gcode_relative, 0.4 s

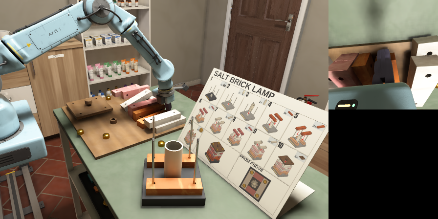R 690 -51 34, 17 2 -98, 10 -100 0, 0. Base. Camera 119 -842 544, 51 73 -46, 83 -56 2

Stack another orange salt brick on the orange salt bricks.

G91 G1 X-29.4 Y-2.6 Z-0.5 A0.0 B0.0 C0.0 S0.1
